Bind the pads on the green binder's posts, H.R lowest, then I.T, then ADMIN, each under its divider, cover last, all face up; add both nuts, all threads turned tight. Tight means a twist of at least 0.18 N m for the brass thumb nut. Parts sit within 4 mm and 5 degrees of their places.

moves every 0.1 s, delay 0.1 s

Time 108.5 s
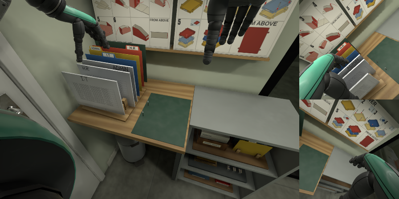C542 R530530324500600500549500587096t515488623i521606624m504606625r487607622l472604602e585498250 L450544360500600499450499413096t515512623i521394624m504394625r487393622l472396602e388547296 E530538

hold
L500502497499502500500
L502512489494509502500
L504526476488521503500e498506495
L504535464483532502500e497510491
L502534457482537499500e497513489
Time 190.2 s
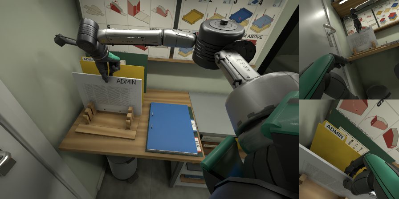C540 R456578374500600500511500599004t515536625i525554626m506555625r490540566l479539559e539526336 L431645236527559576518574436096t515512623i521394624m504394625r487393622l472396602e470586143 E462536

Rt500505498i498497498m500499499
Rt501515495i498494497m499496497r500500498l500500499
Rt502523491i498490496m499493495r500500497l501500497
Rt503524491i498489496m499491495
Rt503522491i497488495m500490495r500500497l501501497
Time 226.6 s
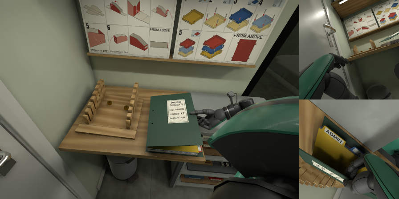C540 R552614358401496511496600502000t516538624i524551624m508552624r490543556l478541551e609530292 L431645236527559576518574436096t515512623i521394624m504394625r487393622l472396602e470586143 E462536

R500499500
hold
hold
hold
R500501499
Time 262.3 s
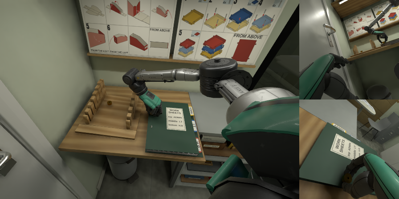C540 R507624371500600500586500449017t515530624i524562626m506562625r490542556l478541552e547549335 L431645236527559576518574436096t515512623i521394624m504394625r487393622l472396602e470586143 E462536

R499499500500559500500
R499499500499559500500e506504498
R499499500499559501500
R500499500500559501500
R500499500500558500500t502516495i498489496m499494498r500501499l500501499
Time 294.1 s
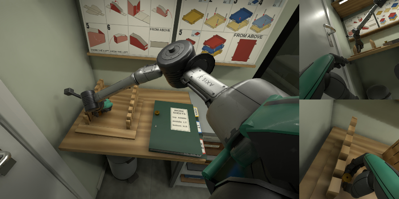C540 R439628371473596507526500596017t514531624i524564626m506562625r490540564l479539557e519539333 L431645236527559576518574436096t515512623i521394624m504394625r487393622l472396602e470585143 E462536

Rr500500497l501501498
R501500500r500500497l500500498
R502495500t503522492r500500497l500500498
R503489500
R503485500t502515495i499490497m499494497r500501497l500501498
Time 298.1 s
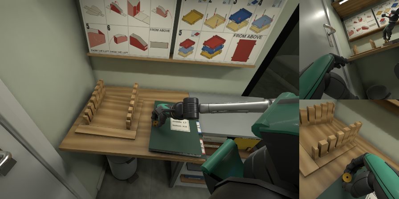C540 R511621352474597496469496595016t515531624i524563625m506562625r490543556l478542550e604543301 L430645236527559576518574436096t515512623i521394624m504394625r487393622l472396602e470586144 E462536

hold
R501500499499500500500
R501498499499500501500
R501498499
R500498500t502515495i499489496m499495498
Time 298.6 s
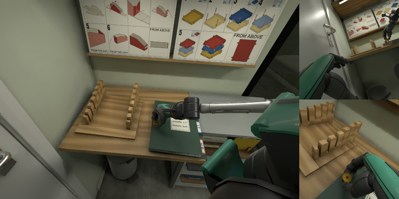C540 R512621351474596495470497595016t515531624i523563626m507562625r490543556l478542550e605543300 L431645236527559576518574436096t515512623i521394624m504394625r487393622l472396602e470586143 E462536

hold
hold
hold
R500501500
R499502500
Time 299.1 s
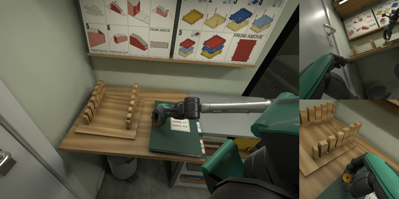C540 R511621351473596495470497595017t514531624i524563625m506562625r490543556l478542550e605543299 L431645236527559576518574436096t515512623i521394624m504394625r487393622l472396602e470586143 E462536

R500504500
hold
R500502500t503518495
Rt503516495m500496499
hold
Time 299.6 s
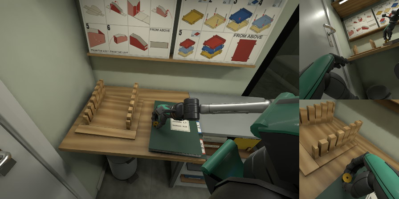C540 R511622351474596495470497595017t514530624i524563625m506562625r490543556l478542550e605543300 L430645236527559576518574436096t515512623i521394624m504394625r487393622l472396602e470586143 E462536

hold
R499501500500500499500
R499503500499500499500
R500504501
R500504500498503499500t503517495i497489497m500495498e496497507
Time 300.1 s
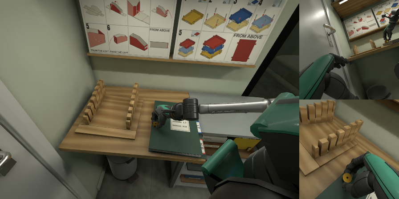C540 R511623352474597494469498595017t514530624i524563625m506562625r490543556l478542550e604543301 L430645236527559576518574436096t515512623i521394624m504394625r487393622l472396602e470586143 E462536

R499503499499518499500e491496515
R499501498499535500500t503519494i498488496
R498501497500547501500t504521494i498487496m500494498
R497501497500554500500t505523492i498486495m500492497
R497501497500557499500
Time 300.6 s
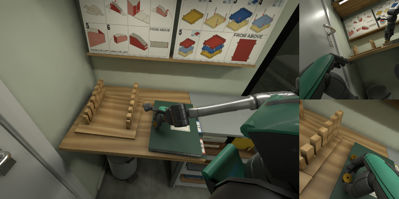C540 R511623351474596506519499598016t513531624i524563625m506562625r490543556l478542550e598541310 L430645236527559576518574436096t515512623i521394624m504394625r487393622l472396602e470585143 E462536

R496501498500558499500
R495501498500559499500
R495501499500559499500e439505529
R494501500500558500500e447505520
R494500500500558500500
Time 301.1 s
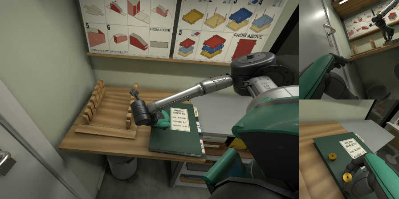C540 R510623351494596526597499525016t513532624i524563625m506563625r490543556l478542550e564543333 L431645236527559576518574436096t515512623i521394624m504394625r487393622l472396602e470585143 E462536

R494500501499558500500t507521493i497485495e465504508
R495501502499558500500e471500506
R495500503500558500500e480501503
R496500504500559500500e489507501
R496500504500559501500
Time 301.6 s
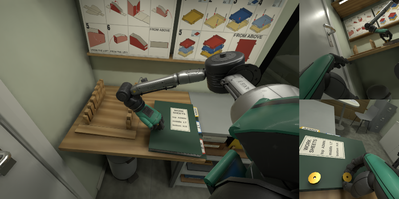C540 R510623352520596518572498431016t515532624i524564626m506563625r490543556l478542550e551545336 L430645236527559576518574436096t515512623i521394624m504394625r487393622l472396602e470586143 E462536

R497500505500558501500
R498500505500558501500
R500500505500558501500
R501500504500559501500t502520493i497483494
R501500504500559501500
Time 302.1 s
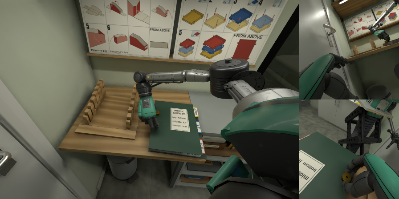C540 R510624353526596493478498402016t516532624i523564626m506562625r490543556l478542550e559548334 L431645236527559576518574436096t515512623i521394624m504394625r487393622l472396602e470586143 E462536

R502500503500558501500
R503500503500557501500
R503500502500557500500
R503500501500558500500t501520493i499485495m500495498
R503500500500558500500t501522492i498484494m500494497
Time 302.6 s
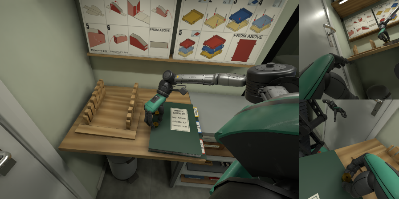C540 R511624353510596475409499458016t516531624i523563626m506561625r490543556l478542550e578546326 L430645236527559576518574436096t515512623i521394624m504394625r487393622l472396602e470586143 E462536

R504501499500558500500t501516495i499488496m500497499
R502500499500546500500t501508498i499494498m500498499
R501500499500526501500t502500500i499500500m500499500
R499500500502496500500t502499500i499501500m500499499
R497500500504467499500t503499500i500502500m500501500
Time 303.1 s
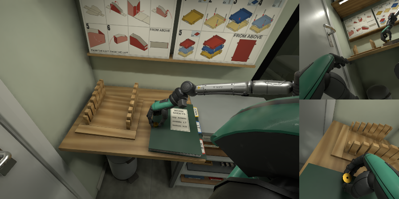C540 R511623353492597476403498525019t514529624i523564626m507563625r490543556l478542550e596540312 L430645236527559576518574436096t515512623i521394624m504394625r487393622l472396602e470586143 E462536

R496500500506448500500t502498500i500502500m500501500
R496500499506441501500t501498500i500502500m500503500e463510531
R496500498506440502500t500492500i500507500m500510500r500498504l501498502
R497499499506440503500t499491500i500507500l501498505
R499500498505441504500t499494500r500498507l501499504
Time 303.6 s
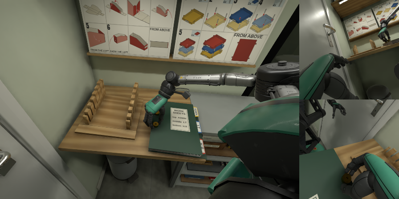C540 R510623352508599486419498441032t516523625i523570626m507570625r490542558l478540552e583544324 L431645235527559576518574436096t515512623i521394624m504394625r487393622l472396602e470585143 E462536

R500500498504441504500t500499500r500500504l501499506
R500500498503441505500t500501500r500500504
R500500498502440505500
R501500499501441506500r500500502e473498510
R502500499500441505500l500500501
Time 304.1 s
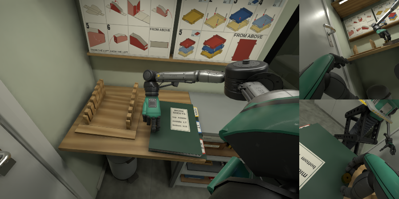C540 R510624352505600500511499401038t515520625i523573626m507574625r490541564l479539559e566547332 L431645235527559576518574436096t515512623i521394624m504394625r487393622l472396602e470585143 E462536

R502500500499441504500r500499501
R501501500499440502500r500499501
R500500501500440500500
R501500501501441499500
R500500501501441499500e504491500
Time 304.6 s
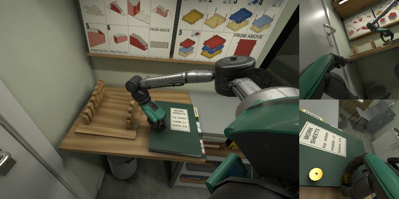C540 R511624352500600499595500469038t515520625i523573626m507574625r490540566l479539559e559545334 L431645236527559576518574436096t515512623i521394624m504394625r487393622l472396602e470586143 E462536

R501500500501441500500
R500500500501441500500
R500500500501441500500
R500500500500441500500t500501500i500499500
R500500501500441500500t500507499i500496499m500497499
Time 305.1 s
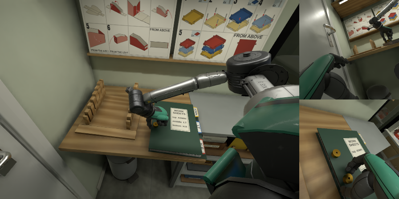C540 R511624352500600500574500567038t515520625i523573626m507574625r490540566l479539559e569541331 L431645236527559576518574436096t515512623i521394624m504394625r487393622l472396602e470586143 E462536

R500500501500442500500t500503500i500497500m500498500
R500500500501441500500t500505500i500497500m500498500
R500500500500441501500t501512498i500494499m499494499r500500498l500501498
R500500500500441501500t500501500i500499500m500499500r500500501l500501500
R500500501500445501500t499496500i500502500r500500501
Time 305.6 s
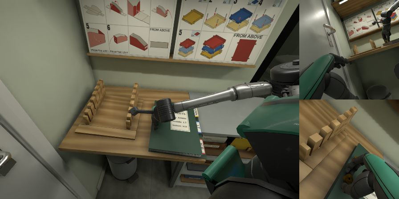C540 R510624352501600499479501598024t516529624i523567625m506568624r490540565l478539558e593541315 L430645236527559576518574436096t515512623i521394624m504394625r487393622l472396602e470586143 E462536

R501500502501451501500t498494501m500502501
R501500502500456501500t499496500
R501499502500469501500t500499500
hold
R500499501500497501500
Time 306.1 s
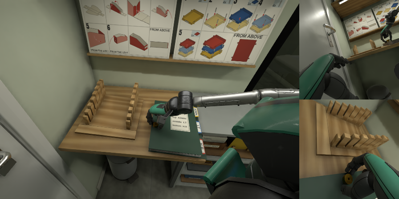C540 R510624352501600500425500567032t515523624i524570625m506570625r490540566l478540559e600540307 L430645236527559576518574436096t515512623i521394624m504394625r487393622l472396602e470586143 E462536

hold
hold
R501500501t500501500m500499500
Rt500503500
R500500501t501510498i500496499m500495498r500500498l501500499
Rt500504500i500496500m500495500r501500500l501499500
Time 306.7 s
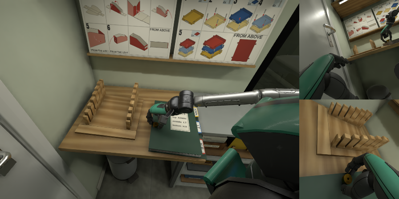C540 R510624352500600500425500566029t515525624i523570625m506569625r490540566l478540559e600540307 L431645236527559576518574436096t515512623i521394624m504394625r487393622l472396602e470586143 E462536

Rt500499500i500491500r500500501
Ri500497501m500497501r500500501l500500501
Ri500496500m500495500
Rt500507499i500499499m500498499r500500499
Rt501516496i499495498m500496497r500500497l500500498
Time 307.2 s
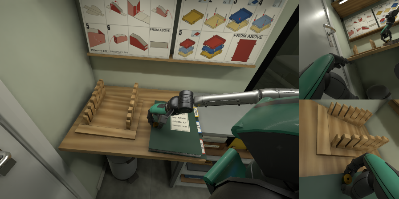C540 R510624352500600500425500566022t515525624i524562625m506562625r490540566l479539560e600540307 L431645236527559576518574436096t515512623i521394624m504394625r487393622l472396602e470586143 E462536

Rt502523493i499492497m500493496
Rt502522493i499491497r500500497l501500497
R499499501500503500500i498490497m500493498r500500497
R500499501500516500500t502521494i498490497r500500497l501501497
R500500501500530500500r500500497
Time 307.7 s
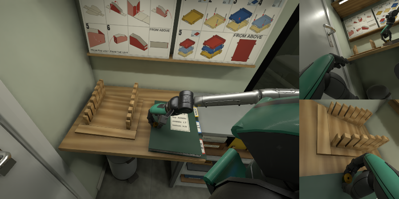C540 R511624352500600500428500569017t515528624i524562625m506559623r490540562l479539556e600540307 L430645236527559576518574436096t515512623i521394624m504394625r487393622l472396602e470586143 E462536

R500499501500541500500r500500497l500500498
R499499501500549500500t503521493r500501497l500500498
R499500501501556500500
R499499501501559500500t504521493r500501498l500501498
R500499501500560500500
